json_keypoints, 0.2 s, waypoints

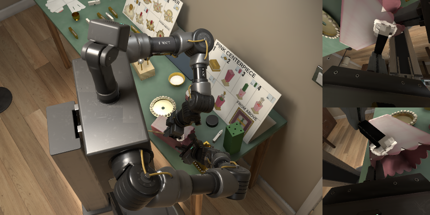R 281 124 46, -48 67 -56, 82 58 0, 2. L 237 163 129, -49 16 -86, -32 -95 0, 3. Base. Camera 91 -679 1565, 9 56 -82, 97 -24 -6
{"right": {"points": [337.7, 42.6, 113.3, 271.6, 117.2, 45.5, 289.5, 129.8, 45.6]}, "left": {"points": [295.7, 143.5, 231.2, 232.9, 152.1, 128.6, 240.5, 174.3, 128.5]}, "base": [0.0, 0.0, 0.000]}

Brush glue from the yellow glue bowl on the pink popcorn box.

{"right": {"points": [337.5, 43.0, 113.2, 271.9, 118.0, 45.5, 288.5, 129.8, 45.5]}, "left": {"points": [299.4, 134.8, 231.9, 239.8, 144.0, 127.6, 246.4, 163.3, 127.5]}, "base": [0.0, 0.1, 0.000]}
